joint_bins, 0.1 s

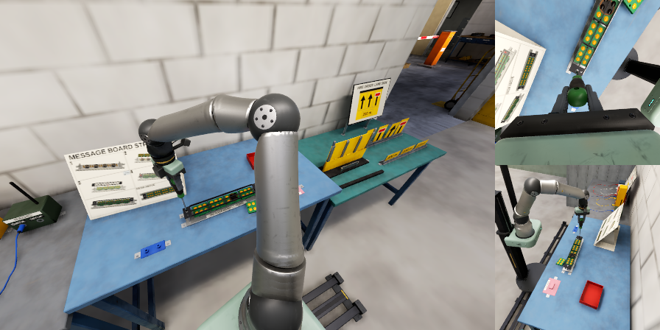R joints 43 34 68 102 -35 69 -74, 520 50 225, -1 -2 -100, -94 -34 1, 31. Torso joints 554. Base. Camera 0 101 713, 61 -44 -66, -59 -81 0

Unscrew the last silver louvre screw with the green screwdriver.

131 134 136 128 121 132 92 50 128 128 128 128
